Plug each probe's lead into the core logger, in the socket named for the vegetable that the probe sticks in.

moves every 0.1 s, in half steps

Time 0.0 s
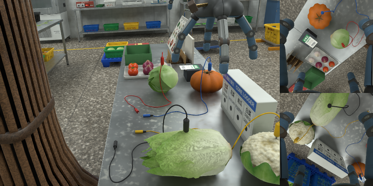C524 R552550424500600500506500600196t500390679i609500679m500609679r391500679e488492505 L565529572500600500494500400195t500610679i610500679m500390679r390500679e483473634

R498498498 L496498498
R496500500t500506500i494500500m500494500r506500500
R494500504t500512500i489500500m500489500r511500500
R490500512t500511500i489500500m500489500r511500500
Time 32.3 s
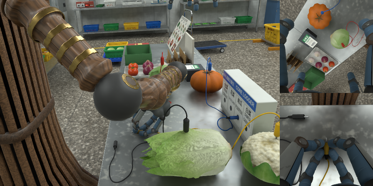C524 R494637469447585501560537570019t500481679i518500679m502520676r481498677e484557377 L565528572500600500494500400195t500610679i610500679m500390679r390500679e483473635

Rt500502498i496500497m498499500r501502500
R500504498t500503498i495500496m498497499r504502499
Rt500504498i495500497m498497499
Rr503503499
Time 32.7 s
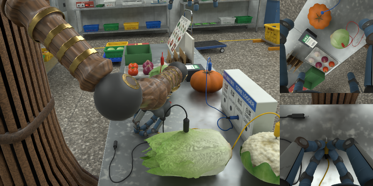C524 R494638469447585500560537570014t500484676i513500675m503518676r483497676e485558377 L565529572500600500494500400195t500610679i610500679m500390679r390500679e483473634

hold
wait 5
R498500498
R498494498
R498486498
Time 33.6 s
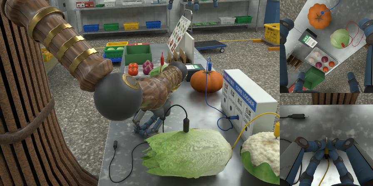C524 R494637469447585500560537570015t500484676i513500675m503519676r483498677e485557377 L565529572500600500494500400195t500610679i610500679m500390679r390500679e483473635

R498478498
R498474498
R498470498
R498466498
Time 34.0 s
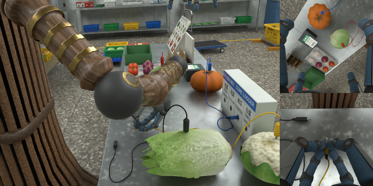C524 R494631468447585501561537570015t500484676i513500675m503519677r483498677e485556376 L565528572500600500494500400195t500610679i610500679m500390679r390500679e483473635

R498468498
R498476498
R498486500
hold
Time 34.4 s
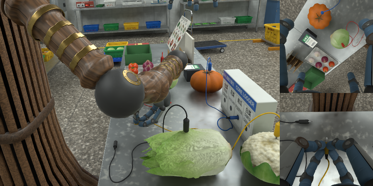C524 R494627469447585501560537570015t500484676i513500675m503519677r483498677e486555375 L565529572500600500494500400195t500610679i610500679m500390679r390500679e483473635

hold
hold
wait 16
R500492496500496500500
R500484494500488500500e520482506
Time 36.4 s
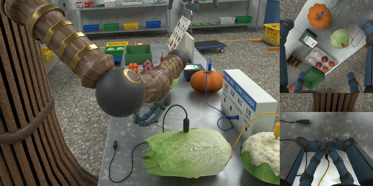C524 R494626468447585499559537572015t500484676i513500675m502519677r483498677e486554375 L565529572500600500494500400195t500610679i610500679m500390679r390500679e483473635

R504480490500476500500e532472514
R508482486500464500500e550452519
R514484486500456500500e562434527
R518486484500450500500e558438535
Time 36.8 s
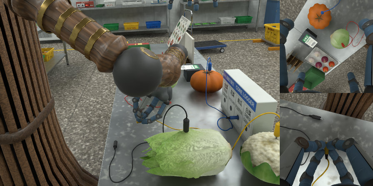C524 R497622465449585484536537586015t500484676i513500675m502519677r483498677e496544379 L565528572500600500494500400195t500610679i610500679m500390679r390500679e483473635

R520490484500448500500e561430541
R520492484500448500500e555434543
R524492486500446500500e543450545
R526494488500446498500e533462542
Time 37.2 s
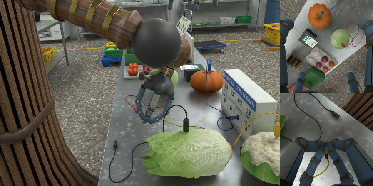C524 R503621461460585465498537593015t500484676i513500675m502519677r483498677e507531387 L565529572500600500494500400195t500610679i610500679m500390679r390500679e483473635

R528494490500448498500e539444547
R532494490500448500500e539438549
R534496492500448500500e529454544
R534498496500448498500e521466538
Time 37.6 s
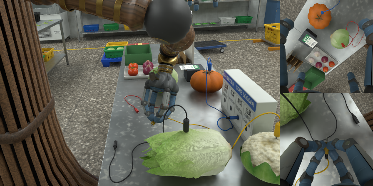C524 R511620459477585452462537585015t500484676i513500675m502519677r483498677e514520397 L565529572500600500494500400195t500610679i610500679m500390679r390500679e483473635

R536496497500448498500
R536496499500448498500
R536498502500448498500
R538498503500448500500
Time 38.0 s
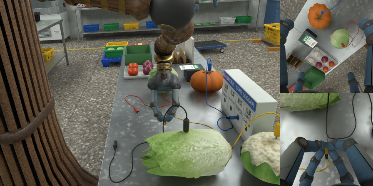C524 R520620459498585447432537563015t500484676i513500675m502519677r483498677e518514403 L565528572500600500494500400195t500610679i610500679m500390679r390500679e483473634

R540498507500446500500
R540498509500446498500
R540498513502448498500e506480512
R538500513502448498500e504484508
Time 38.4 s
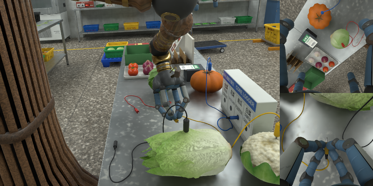C524 R530620462519585451412537531015t500484676i513500675m502519677r483498677e519508407 L565529572500600500494500400195t500610679i610500679m500390679r390500679e483473634

R540500515500448498500e506474510
R540500517500448500500
R540500521502448500500
R538500523502448498500
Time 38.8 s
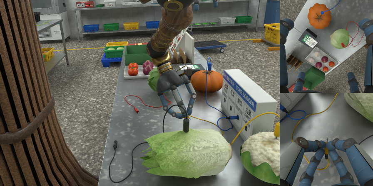C524 R541621467536585462407537494015t500484676i513500675m502519677r483498677e521503408 L565529572500600500494500400195t500610679i610500679m500390679r390500679e483473634

R540500525502448498500
R538502527502448500500
R540500527502448500500e502472498
R542502529502448498500e502472498
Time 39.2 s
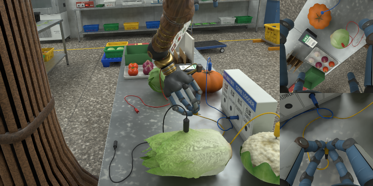C524 R551621475549585479417537458015t500484676i513500675m502519677r483498677e521496408 L565528572500600500494500400195t500610679i610500679m500390679r390500679e483473635

R544502531502448498500e496502474
R548504531502450500500e494512466
R560506529502456500500e496506478
R572506527502464500500e494520476
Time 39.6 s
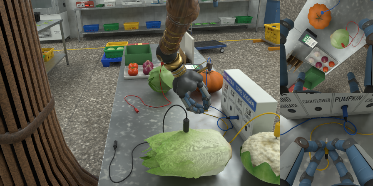C524 R563623483553585497437537431015t500484676i513500675m502519677r483498677e521496404 L565528572500600500494500400195t500610679i610500679m500390679r390500679e483473635

R574506521502478500500e496526490
R570506509
R558504503
R546502499
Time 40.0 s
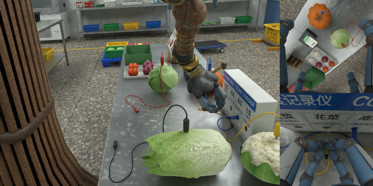C524 R578624485553585501442537428015t500484676i513500675m502519677r483498677e520499405 L566529572500600500494500400195t500610679i610500679m500390679r390500679e483473635

R530500500
R516498498
R506498498
hold
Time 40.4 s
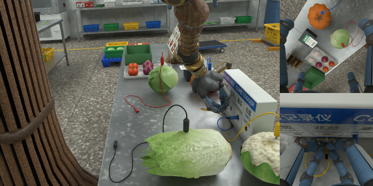C524 R582624485553585501442537428015t500484676i513500675m502519677r483498677e521500406 L565528572500600500494500400195t500610679i610500679m500390679r390500679e483473635

R498498498
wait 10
R502498500
R508498500
R508500500500498500500
